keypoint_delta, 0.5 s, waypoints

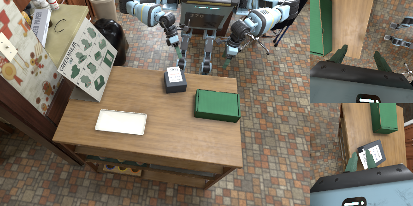R 132 873 850, 37 78 -50, -4 -52 -85, 26. L 385 872 803, -10 99 -6, 16 8 98, 80. Base. Camera 1879, -1 86 52, 100 2 0

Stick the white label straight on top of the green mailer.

R438539540492459427502432453 L500500500
